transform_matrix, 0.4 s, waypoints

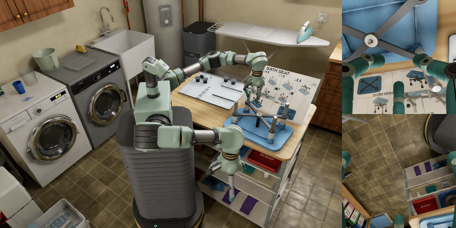R 334 -456 1112, 0 0 -100, 0 100 0, 142, tips 0 -82 147, 71 41 147, -71 41 147. L 599 171 1055, 1 0 -100, -93 37 -1, 48, tips 0 32 147, 28 -16 147, -27 -16 146. Base. Camera 188 -1056 1952, -6 78 -63, 100 1 -9
right matrix: -1.000 0.001 -0.002 0.334 0.001 1.000 0.003 -0.456 0.002 0.003 -1.000 1.112; gripper: 0.142; thumb: 0.000 -0.082 0.147; index: 0.071 0.041 0.147; middle: -0.071 0.041 0.147
left matrix: -0.365 -0.931 0.008 0.599 -0.931 0.365 0.000 0.171 -0.003 -0.007 -1.000 1.055; gripper: 0.048; thumb: 0.000 0.032 0.147; index: 0.028 -0.016 0.147; middle: -0.027 -0.016 0.146
base: 0.000 0.000 0.000

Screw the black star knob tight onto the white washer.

right matrix: -1.000 0.001 -0.002 0.334 0.001 1.000 0.002 -0.457 0.002 0.002 -1.000 1.112
left matrix: -0.223 -0.975 0.005 0.534 -0.975 0.223 0.001 0.318 -0.002 -0.005 -1.000 1.097
